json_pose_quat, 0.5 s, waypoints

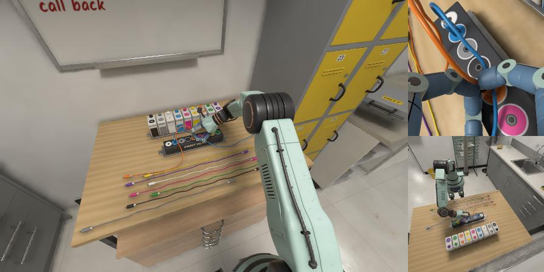R 623 56 76, 14 79 -60, 38 -60 -70, 2, tips 0 -4 130, 14 3 131, -8 1 130. Base. Camera 46 184 647, 68 -23 -70, -32 -95 0
{"arm": {"position": [0.623, 0.056, 0.076], "rotation": [0.423, -0.882, -0.145, -0.148], "gripper": 0.002, "thumb": [0.000, -0.004, 0.130], "index": [0.014, 0.003, 0.131], "middle": [-0.008, 0.001, 0.130]}, "base": [0.000, 0.000, 0.000]}

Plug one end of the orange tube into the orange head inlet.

{"arm": {"position": [0.624, 0.055, 0.078], "rotation": [0.423, -0.884, -0.142, -0.144], "gripper": 0.011, "thumb": [0.000, 0.014, 0.117], "index": [-0.011, -0.006, 0.110], "middle": [0.012, -0.007, 0.110]}}
